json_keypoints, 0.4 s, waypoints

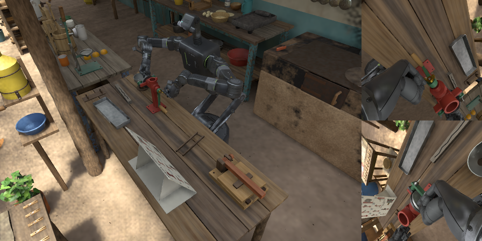R 456 -73 232, 23 94 -24, 46 -32 -83, 0, tips 21 44 80, 17 47 124, 6 44 75, -10 40 66, -22 39 60. L 436 119 201, 18 -94 -30, -21 -34 92, 0, tips 21 -44 81, 17 -46 124, 6 -44 75, -10 -40 67, -23 -39 60. Base. Camera 1101 1326 1171, -40 -62 -67, -81 58 -5
{"right": {"points": [428.2, -186.3, 261.0, 451.7, -70.0, 240.6, 461.0, -76.4, 224.1], "thumb": [21.0, 44.0, 80.2], "index": [17.4, 46.5, 124.0], "middle": [6.0, 43.5, 74.7], "ring": [-9.7, 40.4, 65.8], "little": [-21.9, 38.5, 60.1]}, "left": {"points": [413.8, 230.9, 237.2, 433.4, 115.2, 210.3, 437.6, 121.9, 191.9], "thumb": [20.8, -44.5, 80.7], "index": [17.5, -46.0, 123.9], "middle": [6.0, -43.6, 74.6], "ring": [-10.1, -40.4, 66.5], "little": [-22.5, -39.0, 59.9]}, "base": [0.0, 0.0, 0.000]}

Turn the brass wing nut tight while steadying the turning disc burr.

{"right": {"points": [429.0, -183.5, 260.5, 451.8, -67.0, 240.1, 460.8, -73.4, 223.4], "thumb": [21.0, 44.3, 80.3], "index": [16.4, 50.8, 125.5], "middle": [6.0, 43.5, 74.6], "ring": [-9.7, 40.4, 65.7], "little": [-22.4, 38.6, 60.8]}, "left": {"points": [430.3, 231.9, 219.0, 449.9, 116.2, 192.0, 454.1, 122.9, 173.6], "thumb": [20.7, -44.4, 80.6], "index": [16.8, -48.5, 124.4], "middle": [6.0, -43.5, 74.5], "ring": [-10.1, -40.4, 66.4], "little": [-22.6, -38.2, 59.4]}, "base": [0.0, 0.4, 0.000]}
